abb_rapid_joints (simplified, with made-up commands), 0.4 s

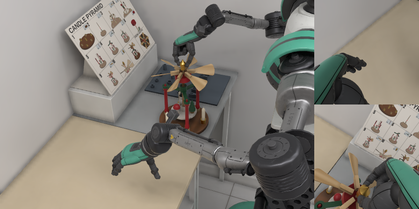R joints 23 44 -31 130 30 -87 55, 426 -142 290, 1 16 -99, 100 -5 0, 9, tips 15 30 124, 15 63 125, 7 45 63, -10 43 56, -22 42 51. L joints 63 92 -86 122 49 -41 49, 406 358 227, -1 0 -100, -100 0 1, 96, tips 15 12 123, 21 -106 124, 4 -106 125, -13 -107 122, -28 -104 102. Torso joints 441. Base. Camera 45 1028 1075, 31 -72 -62, -93 -35 -6
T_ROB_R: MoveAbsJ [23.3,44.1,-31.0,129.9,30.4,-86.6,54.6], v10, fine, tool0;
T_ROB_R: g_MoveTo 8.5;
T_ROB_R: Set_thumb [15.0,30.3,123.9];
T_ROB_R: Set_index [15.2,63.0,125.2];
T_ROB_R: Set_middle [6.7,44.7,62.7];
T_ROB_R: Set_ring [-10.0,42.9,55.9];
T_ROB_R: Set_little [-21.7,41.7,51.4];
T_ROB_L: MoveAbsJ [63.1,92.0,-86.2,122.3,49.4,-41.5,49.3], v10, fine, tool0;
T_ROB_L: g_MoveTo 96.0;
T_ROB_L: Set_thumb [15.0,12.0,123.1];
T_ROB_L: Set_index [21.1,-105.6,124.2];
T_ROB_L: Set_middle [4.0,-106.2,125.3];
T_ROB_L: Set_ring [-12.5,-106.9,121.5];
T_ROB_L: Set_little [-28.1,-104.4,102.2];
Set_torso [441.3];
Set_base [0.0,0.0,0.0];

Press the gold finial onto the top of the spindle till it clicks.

T_ROB_R: MoveAbsJ [22.0,44.2,-31.6,129.3,29.1,-84.9,54.7], v30, fine, tool0;
T_ROB_R: g_MoveTo 0.0;
T_ROB_R: Set_thumb [16.6,46.9,119.0];
T_ROB_R: Set_index [17.7,46.7,119.9];
T_ROB_R: Set_middle [6.6,44.2,63.4];
T_ROB_R: Set_ring [-10.3,42.3,56.1];
T_ROB_R: Set_little [-21.2,41.2,51.8];
